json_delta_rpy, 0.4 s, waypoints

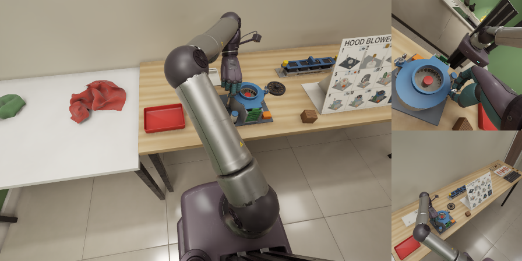R 500 -65 108, -6 0 -100, -100 0 6, 9, tips 16 34 124, 22 55 122, 6 62 125, -10 43 56, -22 42 51. Base. Camera 11 145 646, 51 -7 -86, -13 -99 0

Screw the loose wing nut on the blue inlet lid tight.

{"arm": {"position": {"x": 1.8, "y": 0.5, "z": 17.2}, "rotation": {"roll": -0.1, "pitch": 0.0, "yaw": 31.0}, "grip": 0.23, "thumb": {"thumb_x": -0.4, "thumb_y": -6.7, "thumb_z": 0.6}, "index": {"index_x": 1.3, "index_y": 8.9, "index_z": 3.6}, "middle": {"middle_x": 0.0, "middle_y": 4.9, "middle_z": 0.2}, "ring": {"ring_x": 0.0, "ring_y": -2.6, "ring_z": 7.5}, "little": {"little_x": 0.8, "little_y": -1.9, "little_z": 6.7}}, "base": {"forward": -0.1, "left": 0.1, "turn_left": 0.0}}
